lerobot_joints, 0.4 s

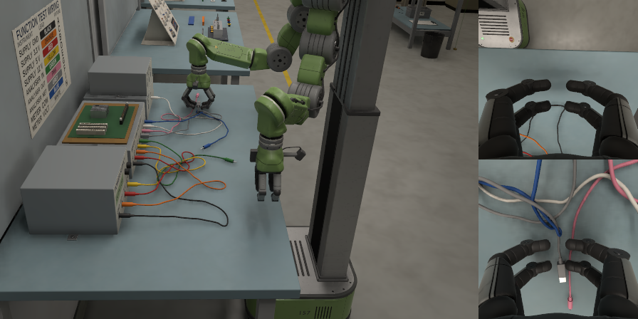R joints 0 -6 19 90 134 129 141, 442 -197 11, 0 0 -100, 99 -12 0, 20, tips 19 -18 130, 18 18 131, -18 18 131, -18 -18 131. L joints 64 -5 31 88 119 149 -35, 251 545 86, 0 0 -100, -1 100 0, 20, tips 18 18 131, 18 -18 130, -18 -19 130, -18 18 131. Torso joints 818. Base. Camera 411 1590 781, -7 -87 -49, -100 5 5
{"right_j1.pos": 0.1, "right_j2.pos": -6.1, "right_j3.pos": 19.2, "right_j4.pos": 89.7, "right_j5.pos": 134.0, "right_j6.pos": 128.8, "right_j7.pos": 140.7, "right_grip.pos": 16, "right_thumb_x.pos": 18.6, "right_thumb_y.pos": -17.9, "right_thumb_z.pos": 130.2, "right_index_x.pos": 18.4, "right_index_y.pos": 17.9, "right_index_z.pos": 130.7, "right_middle_x.pos": -18.4, "right_middle_y.pos": 17.8, "right_middle_z.pos": 130.5, "right_ring_x.pos": -18.4, "right_ring_y.pos": -18.1, "right_ring_z.pos": 130.6, "left_j1.pos": 64.0, "left_j2.pos": -5.1, "left_j3.pos": 30.6, "left_j4.pos": 87.9, "left_j5.pos": 119.1, "left_j6.pos": 149.1, "left_j7.pos": -34.7, "left_grip.pos": 16, "left_thumb_x.pos": 18.2, "left_thumb_y.pos": 18.1, "left_thumb_z.pos": 130.5, "left_index_x.pos": 18.4, "left_index_y.pos": -18.1, "left_index_z.pos": 130.4, "left_middle_x.pos": -18.4, "left_middle_y.pos": -18.5, "left_middle_z.pos": 130.4, "left_ring_x.pos": -18.4, "left_ring_y.pos": 18.0, "left_ring_z.pos": 130.5, "t1.pos": 817.6, "forward.pos": 0.0, "left.pos": 0.0, "turn_left.pos": 0.0}

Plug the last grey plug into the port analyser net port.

{"right_j1.pos": 0.1, "right_j2.pos": -6.8, "right_j3.pos": 21.5, "right_j4.pos": 90.5, "right_j5.pos": 131.1, "right_j6.pos": 133.1, "right_j7.pos": 137.8, "right_grip.pos": 16, "right_thumb_x.pos": 18.2, "right_thumb_y.pos": -18.3, "right_thumb_z.pos": 131.1, "right_index_x.pos": 18.4, "right_index_y.pos": 18.2, "right_index_z.pos": 130.9, "right_middle_x.pos": -18.4, "right_middle_y.pos": 17.6, "right_middle_z.pos": 130.5, "right_ring_x.pos": -18.4, "right_ring_y.pos": -17.8, "right_ring_z.pos": 130.4, "left_j1.pos": 64.0, "left_j2.pos": -5.1, "left_j3.pos": 30.6, "left_j4.pos": 87.8, "left_j5.pos": 119.1, "left_j6.pos": 149.1, "left_j7.pos": -34.7, "left_grip.pos": 16, "left_thumb_x.pos": 18.2, "left_thumb_y.pos": 18.1, "left_thumb_z.pos": 130.5, "left_index_x.pos": 18.4, "left_index_y.pos": -17.8, "left_index_z.pos": 130.3, "left_middle_x.pos": -18.4, "left_middle_y.pos": -18.6, "left_middle_z.pos": 130.4, "left_ring_x.pos": -18.4, "left_ring_y.pos": 17.7, "left_ring_z.pos": 130.4, "t1.pos": 817.5, "forward.pos": -0.1, "left.pos": -0.2, "turn_left.pos": 0.0}
